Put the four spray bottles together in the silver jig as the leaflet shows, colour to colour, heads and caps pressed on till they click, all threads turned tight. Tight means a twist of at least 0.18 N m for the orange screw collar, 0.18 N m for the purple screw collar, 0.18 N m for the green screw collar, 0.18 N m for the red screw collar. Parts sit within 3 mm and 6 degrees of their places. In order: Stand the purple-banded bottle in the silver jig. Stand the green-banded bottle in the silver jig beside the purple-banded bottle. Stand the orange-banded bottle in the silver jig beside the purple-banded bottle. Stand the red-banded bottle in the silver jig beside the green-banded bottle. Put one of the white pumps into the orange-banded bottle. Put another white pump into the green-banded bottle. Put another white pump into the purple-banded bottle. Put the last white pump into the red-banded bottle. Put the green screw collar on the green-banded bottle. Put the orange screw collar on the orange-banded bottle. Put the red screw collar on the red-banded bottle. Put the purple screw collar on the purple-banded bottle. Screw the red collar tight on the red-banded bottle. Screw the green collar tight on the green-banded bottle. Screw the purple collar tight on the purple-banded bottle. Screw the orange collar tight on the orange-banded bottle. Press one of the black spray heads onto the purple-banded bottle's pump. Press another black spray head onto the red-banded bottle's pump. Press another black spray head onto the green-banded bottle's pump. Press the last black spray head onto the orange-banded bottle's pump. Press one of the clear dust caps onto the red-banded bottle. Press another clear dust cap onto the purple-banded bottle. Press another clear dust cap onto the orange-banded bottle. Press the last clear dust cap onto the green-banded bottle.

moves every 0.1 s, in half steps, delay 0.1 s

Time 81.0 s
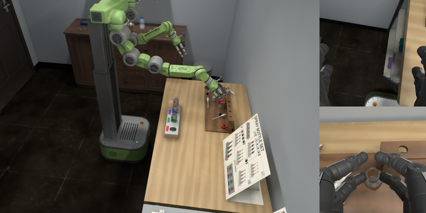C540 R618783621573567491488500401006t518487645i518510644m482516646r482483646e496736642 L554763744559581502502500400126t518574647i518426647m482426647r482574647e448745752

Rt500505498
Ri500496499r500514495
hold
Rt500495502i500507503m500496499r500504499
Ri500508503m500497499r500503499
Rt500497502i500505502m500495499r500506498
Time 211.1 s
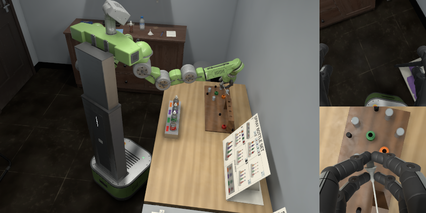C540 R621774630495590543600501508000t518492646i518505646m482508646r482488646e547730597 L466778744532581549584500445126t518574647i518426647m482426647r482574647e400763663

B493507434
B493507429
B492507427
R499498502 B492506429
B493506434
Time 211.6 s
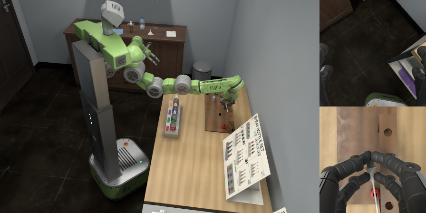C540 R613774579506590543598501482000t518492646i518505646m482508646r482488646e532729565 L492778729543581539567500426126t518574647i518426647m482426647r482574647e408763667

B494506442
B495505453
B496503466
B498501480
B500500491
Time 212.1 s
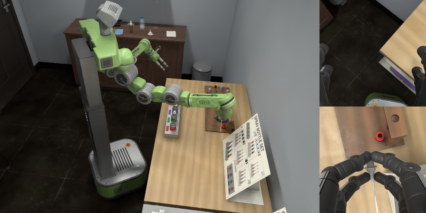C540 R599774545514590541594501465000t518492646i518505646m482508646r482488646e520729548 L507778714550581531553500415126t518574647i518426647m482426647r482574647e414763669

B501500489
B501499476
B502499461
B503498449
B503498439
